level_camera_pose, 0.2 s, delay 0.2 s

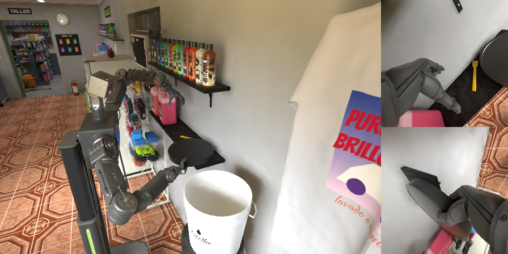R -29 690 1051, 31 -37 88, 28 92 28, 5, tips 16 30 102, 15 49 104, 2 47 104, -9 44 98, -24 72 92. L -97 474 1390, 0 100 0, -97 0 -26, 81, tips 13 10 103, 18 -89 104, 3 -89 105, -11 -90 102, -24 -88 86. Camera 714, 0 42 91, 100 0 0
R493672513531463588528592528005t500500500i500500500m500500500r500500500l500500500 L476618598500600500403500474081t500500500i500500500m500500500r500500500l500500500

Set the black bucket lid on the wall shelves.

R493674513531463588528592528049t497473502i502521501m499521502r499521504l501515494
